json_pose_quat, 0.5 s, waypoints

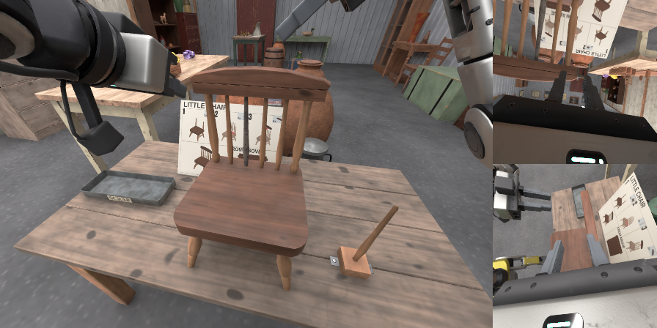R 486 -23 1102, 5 73 -68, 100 -8 -1, 42. L 425 162 1025, 86 -8 -50, 13 99 6, 30. Base. Head 5 38. Camera 126 8 1111, 79 7 -62, 9 -100 0
{"right": {"position": [0.486, -0.023, 1.102], "rotation": [0.274, -0.674, -0.621, -0.291], "gripper": 0.042}, "left": {"position": [0.425, 0.162, 1.025], "rotation": [0.499, 0.071, 0.864, -0.006], "gripper": 0.030}, "base": [0.000, 0.000, 0.000], "head": [0.088, 0.663]}

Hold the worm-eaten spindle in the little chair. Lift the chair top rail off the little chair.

{"right": {"position": [0.523, -0.010, 1.087], "rotation": [0.227, -0.705, -0.622, -0.255]}, "left": {"position": [0.462, 0.076, 0.915], "rotation": [0.463, 0.059, 0.884, -0.022]}, "head": [0.090, 0.662]}
